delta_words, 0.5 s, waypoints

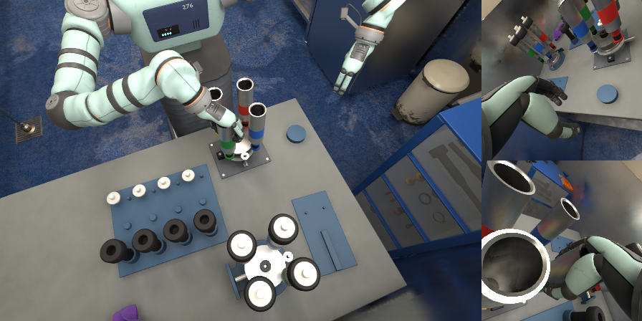R -47 577 346, 2 100 -1, 91 -2 -42, 39, tips 12 13 104, 20 63 105, 5 65 104. L 264 575 499, 0 100 0, 42 0 91, 43, tips 13 -11 104, 20 -67 105, 5 -67 105. Base. Camera 1578, -2 91 42, 100 2 0

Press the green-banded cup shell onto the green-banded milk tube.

R left 1 up 58 near 2 tipaway 0 open 33t501485500i500518499m500517501 L down 1 near 1 open 1t500500500i500500500m500500500 B500500500
